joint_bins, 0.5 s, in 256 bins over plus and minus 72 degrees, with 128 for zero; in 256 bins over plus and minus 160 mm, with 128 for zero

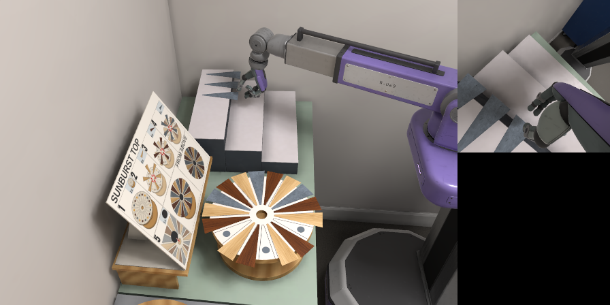R joints 24 91 145 2 -83 151, 686 -274 179, 71 2 -71, -70 -8 -71, 23, tips 15 29 122, 23 67 123, 7 66 122, -9 31 79, -18 32 70. Torso joints 691. Base. Camera 544 1003 1109, 12 -71 -69, -99 -12 -4

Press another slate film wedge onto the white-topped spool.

127 126 134 128 129 128 64 128 128 128 128 128 128 128 128 128 128 128 128 128 128 128 128 128 128 128
